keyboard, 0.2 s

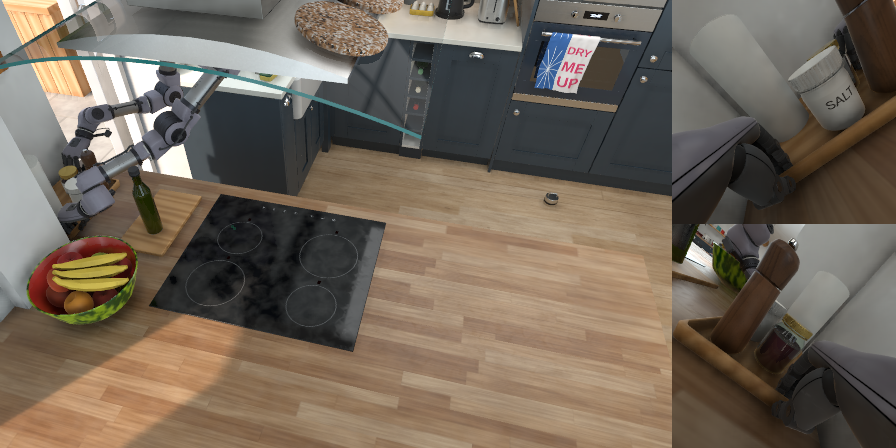R -977 1171 1467, -9 94 -33, -23 -34 -91, 3, tips 15 36 124, 21 54 126, 5 55 125, -11 55 122, -29 51 110. L -883 1171 1183, -25 97 5, 94 26 -21, 3, tips 15 -37 124, 21 -54 125, 5 -55 126, -12 -57 122, -29 -51 109. Base. Camera 1192, 0 70 71, 100 0 0

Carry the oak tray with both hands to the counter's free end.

R> d1 r3 w1 x3 L> r3 x3
